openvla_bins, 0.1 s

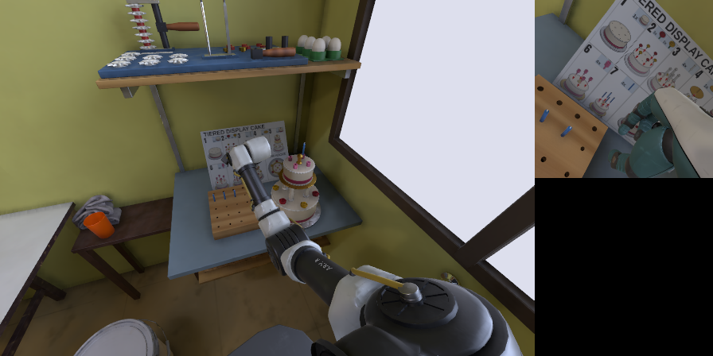R -88 -13 824, -3 72 69, -38 -65 66, 11, tips 15 28 124, 15 65 126, 6 43 74, -9 40 66, -21 39 60. Base. Head -32 40. Camera 699, 0 -76 -65

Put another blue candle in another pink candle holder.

116 139 136 128 125 125 28 128 128 128 128 128 128 128 128 128 128 128 128 128 128 128 128 128 128 128 128
